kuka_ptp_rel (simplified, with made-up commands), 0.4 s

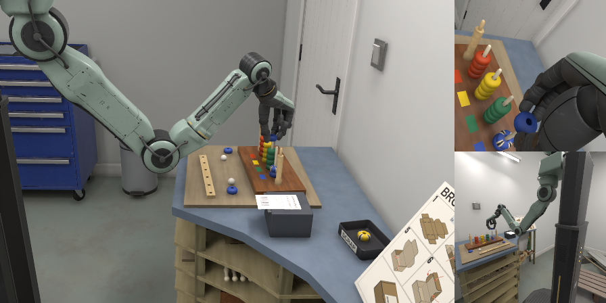R joints -10 34 102 18 -103 -21, 677 185 998, 1 0 -100, 76 65 0, 25, tips 19 33 148, 31 78 150, 8 77 150, -13 49 72. Torso joints 607. Base. Camera 391 -1043 1474, 11 91 -39, 99 -10 4

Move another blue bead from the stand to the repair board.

PTP_REL {A1 -4.05, A2 -9.73, A3 10.91, A4 -2.26, A5 -0.34, A6 3.07}
GRIP(10.5)
SET_ring({ring_x 0.0, ring_y 1.0, ring_z -3.3})
